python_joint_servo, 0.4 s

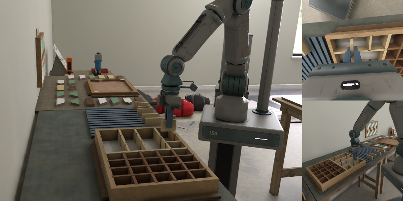R joints 3 20 -39 126 18 40 8, 367 -234 93, -1 0 -100, 88 47 -1, 8. Torso joints 487. Base. Camera 1538 -55 502, -94 -20 -26, -22 97 5
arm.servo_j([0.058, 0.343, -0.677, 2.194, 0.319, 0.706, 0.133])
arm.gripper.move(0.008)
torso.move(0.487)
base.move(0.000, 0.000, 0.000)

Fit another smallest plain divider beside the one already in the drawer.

arm.servo_j([0.071, 0.360, -0.660, 2.200, 0.343, 0.684, 0.115])
arm.gripper.move(0.000)
